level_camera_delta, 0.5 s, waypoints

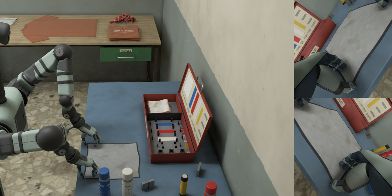R -241 1114 1175, 1 100 1, 97 -1 25, 39, tips 12 14 105, 18 65 105, 3 65 105, -11 65 102. L -257 1115 1384, 1 100 0, -99 1 10, 38, tips 13 -14 104, 17 -65 105, 3 -65 105, -11 -65 102. Base. Camera 1132, 1 52 86, 100 -3 0

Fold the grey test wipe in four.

R500504500500500500501t500500500i500500500m500500500r500500500 L500502501500500500501t500500500i500500500m500500500r500500500 B500500500
